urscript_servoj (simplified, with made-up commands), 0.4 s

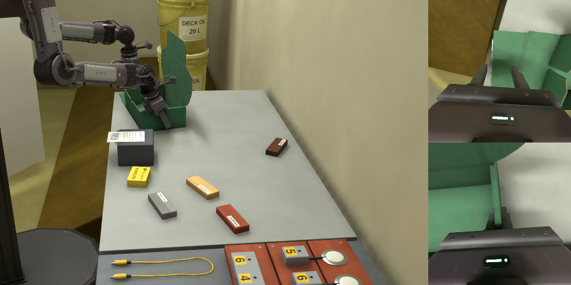R joints 0 13 -29 83 5 -57 34, 485 -150 21, 40 -5 -91, -13 -99 0, 9. L joints 10 2 9 72 -27 -75 10, 516 240 42, 13 -10 -99, -12 -99 8, 55. Torso joints 904. Base. Camera -217 -1753 776, 44 79 -43, 88 -48 3
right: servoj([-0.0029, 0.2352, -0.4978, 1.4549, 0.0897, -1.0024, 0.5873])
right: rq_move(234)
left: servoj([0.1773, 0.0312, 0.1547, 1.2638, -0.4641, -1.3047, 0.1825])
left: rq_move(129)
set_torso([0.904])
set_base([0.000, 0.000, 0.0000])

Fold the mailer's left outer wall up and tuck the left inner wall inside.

right: servoj([0.0021, 0.2376, -0.5168, 1.4152, 0.1090, -0.9535, 0.5906])
right: rq_move(243)
left: servoj([0.1844, 0.0311, 0.1476, 1.2560, -0.4590, -1.3048, 0.1847])
set_torso([0.903])
set_base([0.000, 0.000, -0.0001])
